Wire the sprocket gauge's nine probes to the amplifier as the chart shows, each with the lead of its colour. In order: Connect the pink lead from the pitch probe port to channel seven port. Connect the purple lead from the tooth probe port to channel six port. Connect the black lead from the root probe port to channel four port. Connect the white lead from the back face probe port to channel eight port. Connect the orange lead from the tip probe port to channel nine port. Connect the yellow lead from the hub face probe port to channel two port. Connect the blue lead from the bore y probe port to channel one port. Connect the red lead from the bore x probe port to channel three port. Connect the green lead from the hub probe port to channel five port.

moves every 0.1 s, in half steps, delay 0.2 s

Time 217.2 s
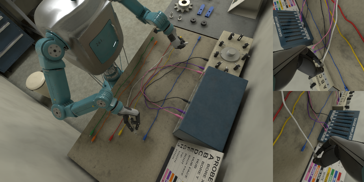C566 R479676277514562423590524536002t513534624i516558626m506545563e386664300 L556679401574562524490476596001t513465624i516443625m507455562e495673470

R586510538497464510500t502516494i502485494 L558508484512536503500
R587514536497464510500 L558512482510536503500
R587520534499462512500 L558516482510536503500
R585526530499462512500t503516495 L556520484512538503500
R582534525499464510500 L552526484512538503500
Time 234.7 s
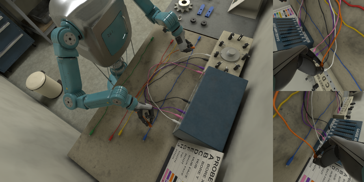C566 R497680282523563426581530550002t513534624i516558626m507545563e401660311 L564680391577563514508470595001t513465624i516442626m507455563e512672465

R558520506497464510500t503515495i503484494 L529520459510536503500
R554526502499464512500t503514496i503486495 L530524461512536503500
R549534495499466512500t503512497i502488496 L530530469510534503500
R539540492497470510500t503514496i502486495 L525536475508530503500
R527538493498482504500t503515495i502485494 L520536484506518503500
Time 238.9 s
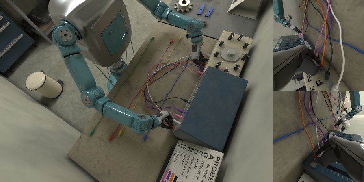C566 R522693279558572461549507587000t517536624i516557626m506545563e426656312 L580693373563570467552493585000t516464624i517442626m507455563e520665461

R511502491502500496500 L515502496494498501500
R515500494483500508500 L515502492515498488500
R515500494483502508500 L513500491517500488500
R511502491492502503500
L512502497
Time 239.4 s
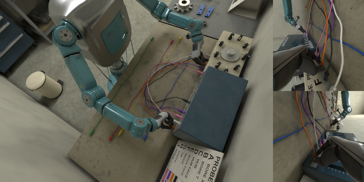C566 R522693279559572463549504587000t518535625i516557626m506545563e426656312 L580693373563570466552495585000t517464624i517442626m507455563e520665462

hold
Rt500525490i504474488 L512502497500500498500
R504502496494500501500t500509497i501491497 L512502497505504491500
R502502500491500505500t500499500i500501500 L515502496512508485500
R502502500494502503500t500499500 L513502495518506484500
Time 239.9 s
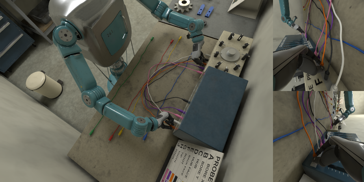C566 R523693279559571462549506587001t518535625i517557626m506545563e426656312 L581693373563569466553494585000t517464624i517442626m507455563e520665461

Rt500499500i500502500 L513502495522502484500
Rt500498500i500502500 L513502493522500484500
Rt499495499i499506499m500500502 L513502493522498486500t500468485
Ri499507499m500499505 L513502493522498486500
Rt498497500i499504500m500499504 L513502495518500486500
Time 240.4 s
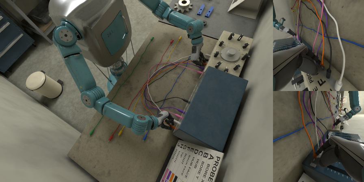C566 R522693279557571458550510586005t518532625i516560626m506545563e425656312 L581693373571566475554472580000t518464625i516443625m507455563e521662459

Ri499504500m500499507 L514502498498500498500
Rt498500500 L518502500481498510500
Ri499503500m500500505 L518502500483498508500
Ri498504501
Rm500500502
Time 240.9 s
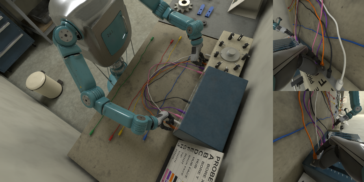C566 R522693279557571458550510586010t515528624i516563625m506543572e425656312 L581693372571566475554472580000t518464625i517443625m507455563e522662459

Ri499504501
hold
Rm500501501 L514502498498500500500t498475490i504524489
L508500499492500503500t499491497i501509497
R504504500500500502500i499504501 L504500500483498508500t500501500i500499500
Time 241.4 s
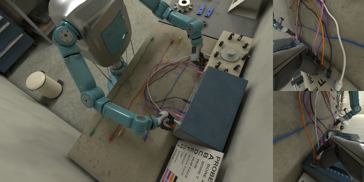C566 R522693279557571458550510586010t515528624i515564625m506543574e425656312 L581693372570566475554473580000t518464625i516443625m507455563e522662459

L504498502479498510500i500499500
L504498502481500510500
L504500500487500507500t500500499
L502502500t500503500i500497500
Lt498507500i499493500m500500502
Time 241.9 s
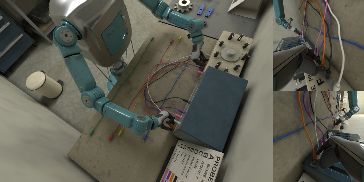C566 R522693279557571459550510586011t515528624i515565626m506544574e425656312 L581692373566567466555488583004t518466625i516441626m507455563e521664462

Li499493500m500501507
Lt498503500i499497500m500501505
Lm499501507
Ri500503500 Lt499499500m499500505
Lm500500505
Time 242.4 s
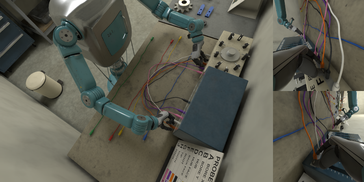C566 R522693279557571459550510586011t515528624i515565626m506544574e425656312 L581692373566567465555490583011t516472625i515436625m507456569e520664462

Li499499500m500500502
Lm500500502
Ri499503500
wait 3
L500502498
Ri499504501 Li500498500
hold
hold
R502504502504504496500
R502506502511508491500
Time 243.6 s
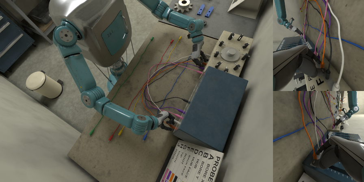C566 R522693279557571459550510586011t515529624i515565625m506544574e425656312 L581693373565567465555490583010t515471625i515436625m506456574e520664462

R502508502511508491500
R502508500509506493500
R504506500506504497500
Li500497501
hold
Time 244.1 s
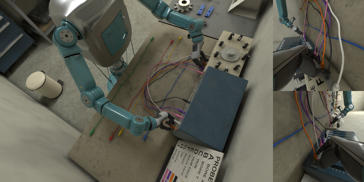C566 R522694279559571461554500584011t515529624i515564625m506544574e423658313 L581693373565567465555490583010t515471625i515436625m506456574e520664462

R504504500t500502500i500500501
Rt500504500i501496500 L500504498i499497501
Rt500504500i501495500 Li499497500
Rt500504500i501494500
Rt500499500i500496500
Ri500495500
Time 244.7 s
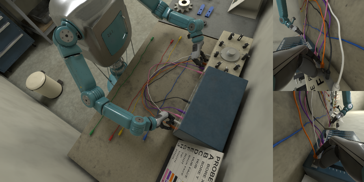C566 R522694279559571461555500584006t515531624i516560625m506544574e423659313 L581693373565567465555490583010t515471625i515436625m506456574e520664462

Rt501506498i501494498
Rt502519494i503484493m500500497 Li500496501
Rt503530488i505474487
Rt504532486i506472484m500500497 Li500495501
Rm500500497
